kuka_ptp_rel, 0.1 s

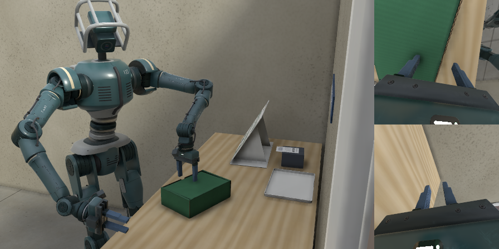R joints 62 51 -109 61 -113 -37 116, 633 -343 121, 88 45 -16, 19 -2 98, 30. L joints 81 29 -110 94 77 -66 -20, 458 116 86, 6 0 -100, -100 -1 -6, 80. Torso joints 490. Base. Camera 1525 -946 768, -68 68 -28, 71 71 -1

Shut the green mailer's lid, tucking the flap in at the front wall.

L: GRIP(79.9)
